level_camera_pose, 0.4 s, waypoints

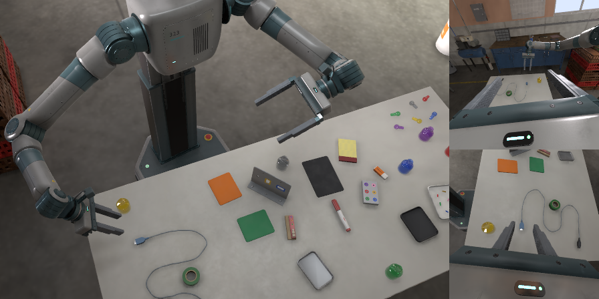R -304 1337 507, 57 82 8, 26 -9 -96, 50. L 171 989 699, -85 36 -39, -43 -5 90, 128. Base. Camera 2379, 3 86 52, 100 -4 0
R424834377557582508526491404050 L543747425415536461457495590128 B500500500

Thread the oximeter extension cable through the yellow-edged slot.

R428866374547586519537500407050
